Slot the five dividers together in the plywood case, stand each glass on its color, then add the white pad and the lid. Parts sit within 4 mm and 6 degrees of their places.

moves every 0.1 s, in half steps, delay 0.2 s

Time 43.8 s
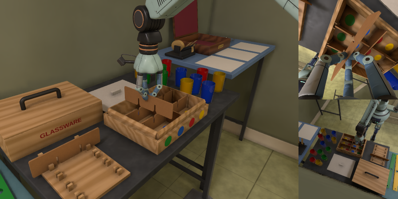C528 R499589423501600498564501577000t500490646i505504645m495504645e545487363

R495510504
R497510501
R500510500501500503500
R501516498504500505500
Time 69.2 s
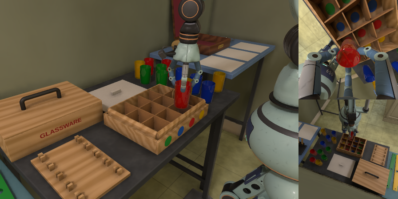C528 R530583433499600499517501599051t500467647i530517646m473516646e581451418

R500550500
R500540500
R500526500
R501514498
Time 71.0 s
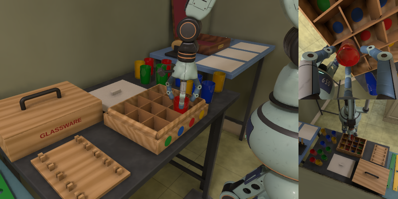C528 R530597433499600499517501599070t500456647i538521647m463521646e569456422

R518486529500506500500
R536496550501508498500
R551500569501512498500
R562500582500516500500
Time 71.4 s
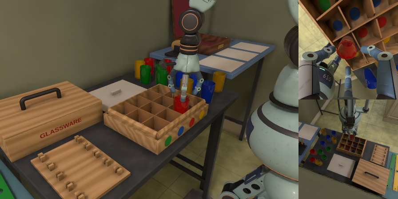C528 R532591435498600499519501598071t500456647i538522647m462521646e575454421

R566500587500516500500
R567500590501516498500
R569500591501516498500
R567500590501516498500
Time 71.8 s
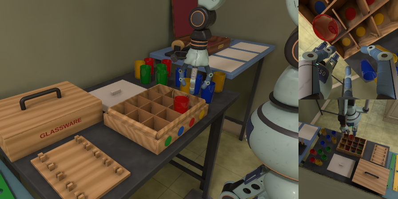C528 R544591452498600499529501596071t500456647i538522647m462521646e580453427

R567500590504518497500
R566502591504518497500
R568502592501516498500
R568500592501516498500
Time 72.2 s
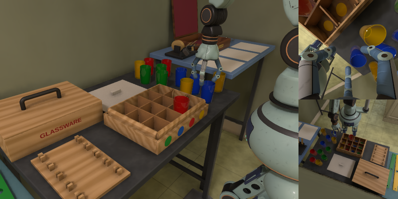C528 R559591472499600499540501591071t500456647i538522647m462521646e584454434

R566500591503516499500
R565502589503516499500
R563502585502516497500
R558502580502516497500
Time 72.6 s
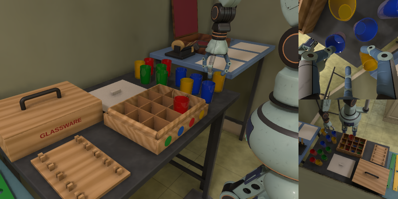C528 R573591491499600500551501586071t500456647i538522647m462521646e588456445

R543512558501510498500
R526518535501506498500
R511514517
hold
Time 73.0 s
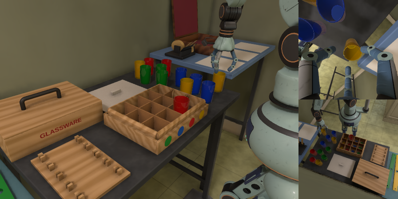C528 R585592507500600500560500580071t500456647i538522647m462521646e592461455

R500500500502500501500
hold
hold
R500510500
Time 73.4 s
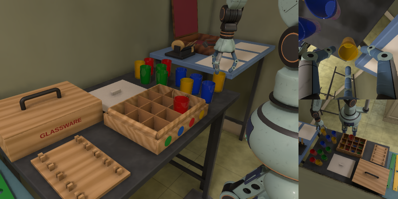C528 R587594510500600500561500579071t500456647i538522647m462521646e593462457

R500520500
R500526500
R500526500t500506500i495497500m505498501
R500522500t500512500i490494500m510495501
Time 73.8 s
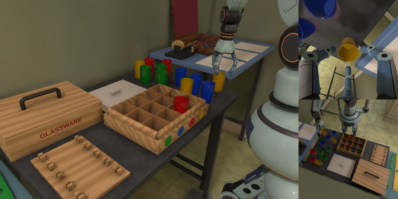C528 R587596510500600501561500579071t500456647i538522647m462521646e592463458

R500516500t500512500i490494500m510494500
Rt500512500i490494500m511494500
Rt500501500i499499500m505497500
R500502500t500507497i491494497m509495497
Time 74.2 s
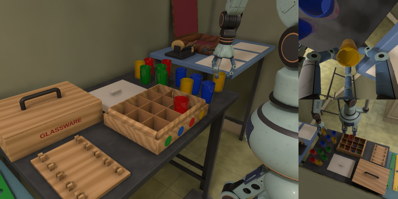C528 R587601510500600501561500579054t500466647i531518647m470518647e592466461

Rt500514495i482489493m517490493
Rt500520492i476486489m522487489
Rt500519493i477486490m521487490
hold
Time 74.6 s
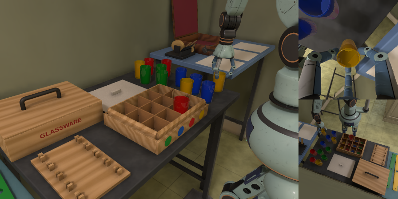C528 R587601510500600501561500579051t500467647i530518647m472517647e592466461

hold
R500486500
R500468500
R498446499
R496428495500498500500
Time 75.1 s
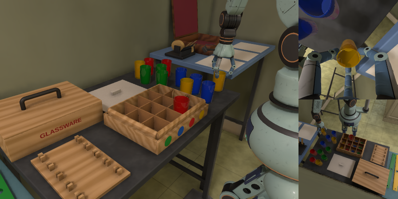C528 R587599510500600501561500579050t500467646i530518646m472516646e592465461

R485422478500494500500
R472422459500488500500
R458434440498480499500
R447450427498476499500
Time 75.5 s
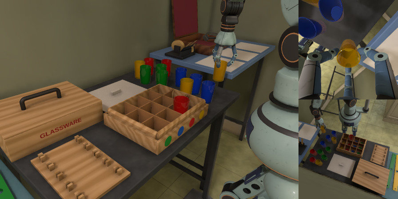C528 R585584507500600501558499581050t500467646i530518646m472516646e593458450

R440472419500474500500
R437488415499472502500
R437498412497472501500
R437500412497472501500
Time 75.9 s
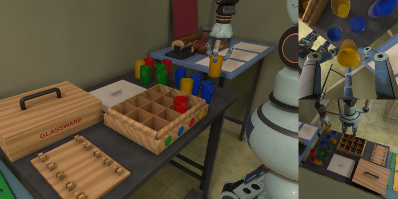C528 R573575491500600502543498590050t500467646i530518646m472516646e593451433

R437500412499472502500
R435500411499472502500i478485490m521488491
R436500414497472501500
R436502414497472501500
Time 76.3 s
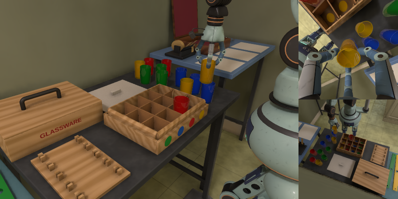C528 R559574471500600501523499597050t500467646i530518646m472516646e593448423

R438506418499472502500
R447514427499476502500
R463522447497484501500
R478526470497490501500
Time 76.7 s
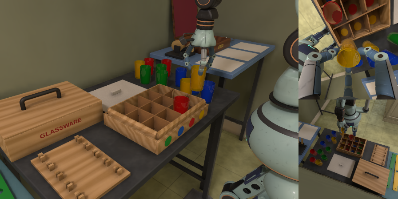C528 R546575453500600501502499600050t500467646i530517646m472517646e593447418

R489518487
hold
hold
hold
